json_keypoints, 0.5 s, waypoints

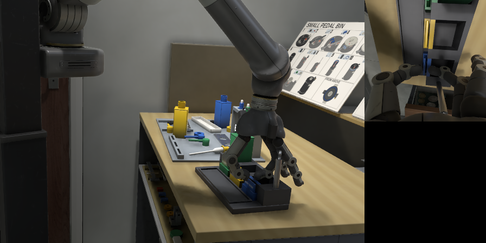R 276 -593 881, -6 2 -100, 91 -40 -6, 13, tips 0 -19 158, 30 113 166, 0 17 160, -30 115 165. Base. Camera -450 -1146 1234, 64 73 -24, 76 -65 6
{"arm": {"points": [282.3, -595.3, 1000.4, 260.6, -586.1, 881.6, 290.6, -599.4, 879.7], "thumb": [0.0, -19.2, 157.9], "index": [30.3, 113.0, 166.1], "middle": [0.0, 17.0, 160.3], "ring": [-30.3, 114.6, 164.8]}, "base": [0.0, 0.0, 0.000]}

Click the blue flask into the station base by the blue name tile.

{"arm": {"points": [280.6, -594.0, 1010.9, 258.4, -584.7, 892.1, 289.2, -598.2, 890.1], "thumb": [0.0, -19.9, 157.9], "index": [30.3, 124.7, 157.1], "middle": [0.0, 17.7, 160.3], "ring": [-30.3, 124.1, 157.8]}}
